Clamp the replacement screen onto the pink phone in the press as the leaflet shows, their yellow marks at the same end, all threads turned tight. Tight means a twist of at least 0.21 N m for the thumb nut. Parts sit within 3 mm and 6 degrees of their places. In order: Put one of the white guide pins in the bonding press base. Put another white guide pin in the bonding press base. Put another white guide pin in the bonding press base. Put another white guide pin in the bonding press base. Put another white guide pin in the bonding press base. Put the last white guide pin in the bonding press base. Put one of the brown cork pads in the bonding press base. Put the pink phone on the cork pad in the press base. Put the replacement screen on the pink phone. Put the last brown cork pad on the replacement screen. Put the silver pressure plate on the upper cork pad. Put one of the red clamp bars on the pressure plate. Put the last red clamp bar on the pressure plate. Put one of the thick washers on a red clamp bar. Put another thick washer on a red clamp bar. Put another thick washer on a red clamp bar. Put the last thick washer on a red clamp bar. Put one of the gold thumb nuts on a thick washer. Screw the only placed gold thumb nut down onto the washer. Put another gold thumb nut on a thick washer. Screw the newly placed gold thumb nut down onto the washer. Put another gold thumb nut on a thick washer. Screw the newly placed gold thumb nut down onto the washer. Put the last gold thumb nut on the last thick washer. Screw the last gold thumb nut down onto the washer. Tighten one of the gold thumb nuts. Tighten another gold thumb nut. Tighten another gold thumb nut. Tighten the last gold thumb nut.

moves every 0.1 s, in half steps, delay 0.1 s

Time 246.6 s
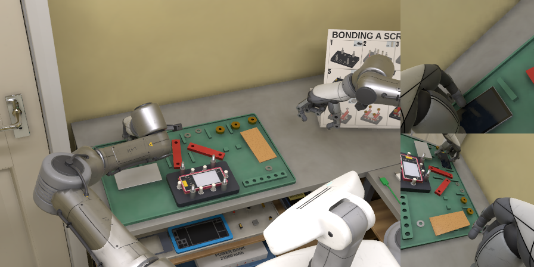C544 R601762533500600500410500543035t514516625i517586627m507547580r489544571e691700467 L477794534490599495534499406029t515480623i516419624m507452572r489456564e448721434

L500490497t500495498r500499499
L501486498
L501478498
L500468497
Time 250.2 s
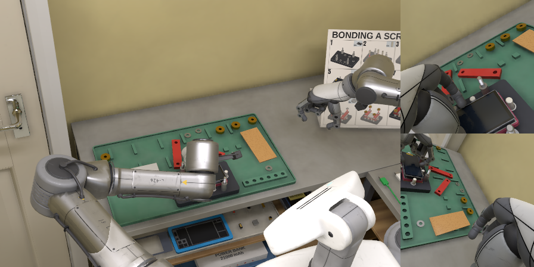C544 R601762533500600500410500543035t514516625i517586627m507547580r489544571e690700467 L524787503516598505533499406028t515480622i517419624m507451568r489454560e447722433

L500506497
hold
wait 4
L500500497
L500502497
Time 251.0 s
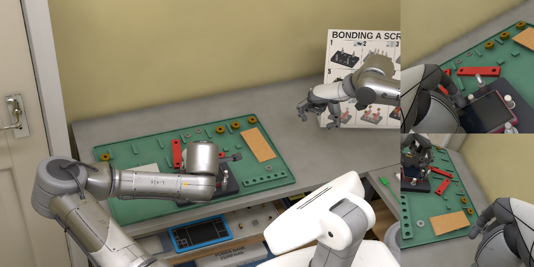C544 R601762533500600500410500543035t514516625i517586627m507547580r489544571e690700467 L525788503516599505533499406028t515480622i517419624m507451568r489454560e447723433

hold
hold
hold
L498498499499502502500t500494499m500501501r500500501
Lt500498500i500502500m500501505r500501505
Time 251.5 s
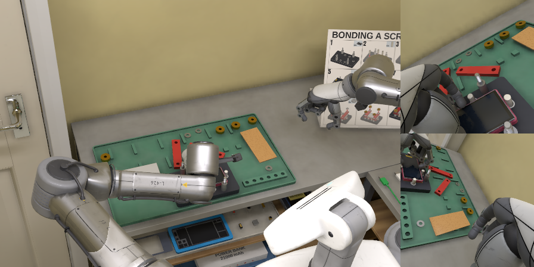C544 R601762533500600500410500543035t514516625i517586627m507547580r489544571e690700467 L525789503516599505533499406028t515480622i517419624m507451568r489454560e447723433

L500496497t500502502i500498502m500500507r500501506
Lt499503502i499496502m500501509r500503508
Lt499504501i500496501m500501508r500502507
hold
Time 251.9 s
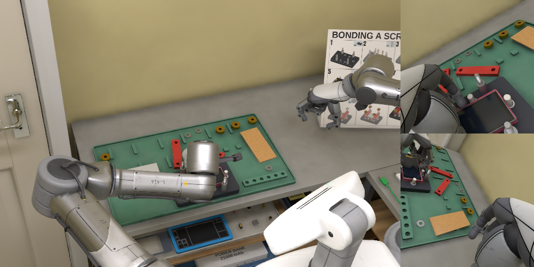C544 R601762533500600500410500543035t514516625i517586627m507547580r489544571e690700467 L525789503516599504533499405031t514482624i516417625m507453577r489457568e447723433

L498496499t499502500
L500494497500500503500
L500486497498498509500t500502501
L503478497494498516500
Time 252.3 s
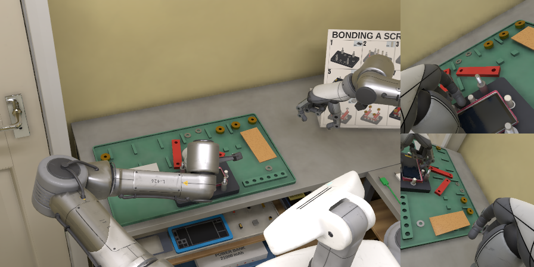C544 R601762533500600500410500543035t514516625i517586627m507547580r489544571e690700467 L524788503514599504533499406033t514484624i516415625m507453581r489457571e449721434

L504474498492498519500t500499500e534458525
L503476500492498519500e535458524
L501484498
L497494497499500504500
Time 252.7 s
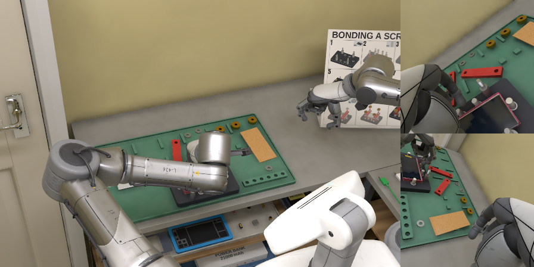C544 R601762533500600500410500543035t514516625i517586627m507547580r489544571e690700467 L525783503501600499534499406033t514483624i516415625m507453581r489457571e455714439

L497498497
hold
Lt500499498i500502498
L501504496t501496498i500505498
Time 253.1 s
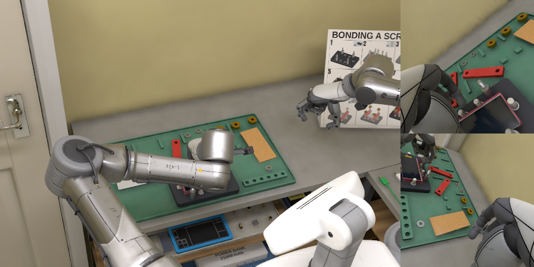C544 R601762533500600500410500543035t514516625i517586627m507547580r489544571e690700467 L525783503500600499534499406033t514483624i516415625m507453581r489457571e455713439

L499508494i500505499
L497512495
L498512496t500498500
L499510494t499502501
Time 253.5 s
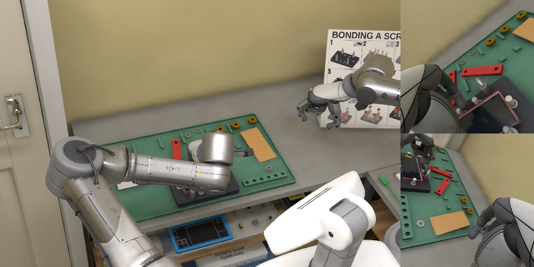C544 R601762533500600500410500543035t514516625i517586627m507547580r489544571e690700467 L524786503500600499534499406026t515479622i517421624m507453581r489457571e455715439

L499510494t500499500i501504499m500500498r500500499
L499510494t500501500i500501500m500500499r500499500
L500510497t501497499r500499500
L498508499m500500501r500500501
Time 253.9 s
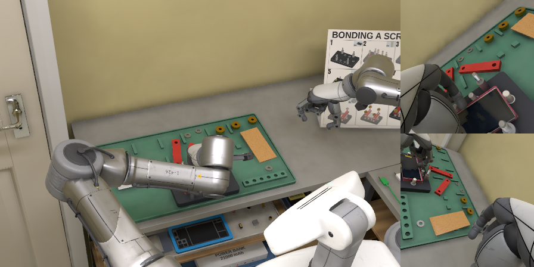C544 R601762533500600500410500543035t514516625i517586627m507547580r489544571e690700467 L525788502500600499534499406025t515479623i517423623m507453579r489457571e454717439

L498504499i500499500
L500502497
hold
L498502499
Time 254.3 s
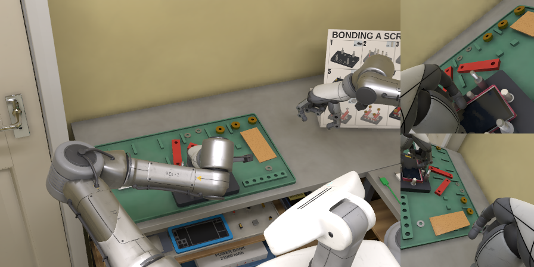C544 R601761533500600500410500543035t514516625i517586627m507547580r489544571e690700467 L525789503500600499534499406023t515477622i517422623m507453580r489457572e455718439

L497502500i500499500
hold
L496502499t500500501i500498501
hold
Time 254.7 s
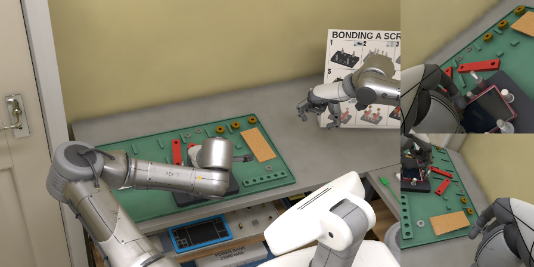C544 R601762533500600500410500543035t514516625i517586627m507547580r489544571e690700467 L525789503501600499534499406024t515477622i517422623m507453580r489457572e454718439

L497502500
L497502500i499498501
L497500497
L497496497
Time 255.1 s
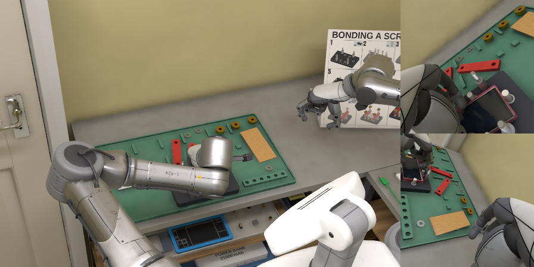C544 R601762533500600500410500543035t514516625i517586627m507547580r489544571e690700467 L524789503501600499534499406024t515477622i517421624m507453580r489457572e454718439

L497490497
L500482497
L500476497i500501500
L500476497i500501499
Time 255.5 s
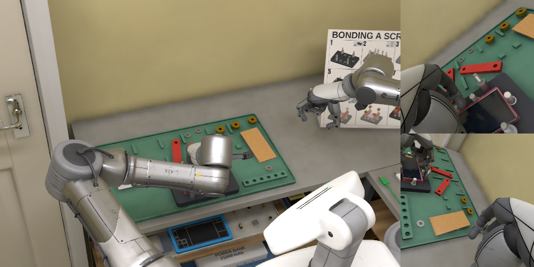C544 R601762533500600500410500543035t514516625i517586627m507547580r489544571e690700467 L524786503501600499534499406025t515477623i517420624m507453580r489457572e454716439

L500480497e503484500
L498488499
hold
hold
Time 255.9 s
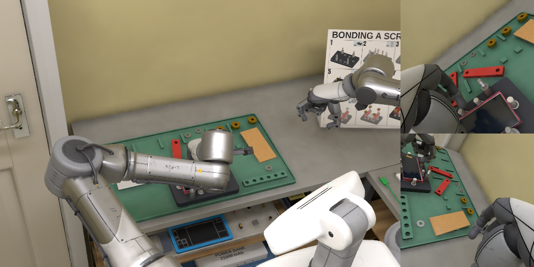C544 R601762533500600500410500543035t514516625i517586627m507547580r489544571e690700467 L524783503500600499534499406024t515477623i517421623m507453580r489457572e454713439

hold
L500504497
L501508496
L500510497
L500510497
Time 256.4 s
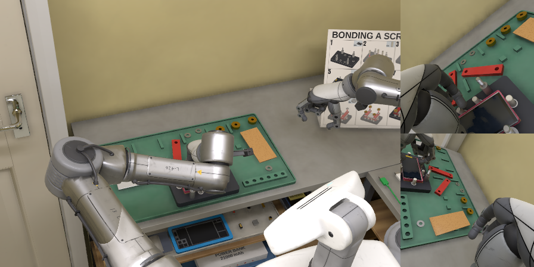C544 R601762533500600500410500543035t514516625i517586627m507547580r489544571e690700467 L524785503500600499534499406024t515477623i517421623m507453580r489457572e454714439

L500512497
L501510496
L500510497
L498510496
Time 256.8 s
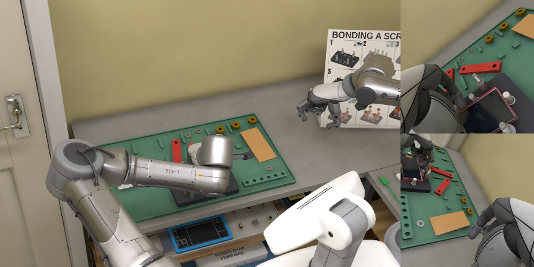C544 R601762533500600500410500543035t514516625i517586627m507547580r489544571e690700467 L525788503500600499534499406024t515477623i517421623m507453580r489457572e455717439

L498508496
L500504497
L498502499
L498504499
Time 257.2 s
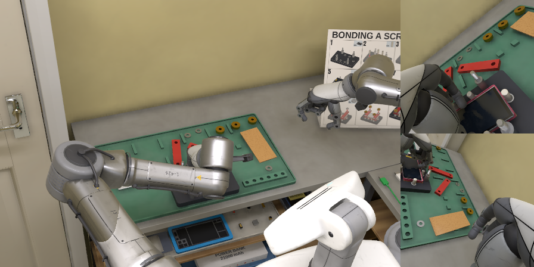C544 R601761533500600500410500543035t514516625i517586627m507547580r489544571e690700467 L525789503501600499534499406024t515477622i517421623m507453580r489457572e455718439

L498502499502498501500
hold
L497502500
L496502499500500500500t500500499
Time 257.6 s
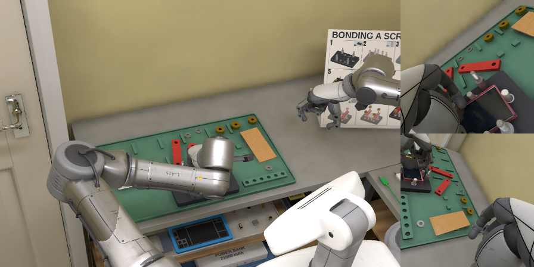C544 R601762533500600500410500543035t514516625i517586627m507547580r489544571e690700467 L525789503500600499535499406024t515478622i517421623m507453580r489457572e455718439

Lt500500499
L497502497t500499500
Lt500500501i500500501
L497498497
L498494499
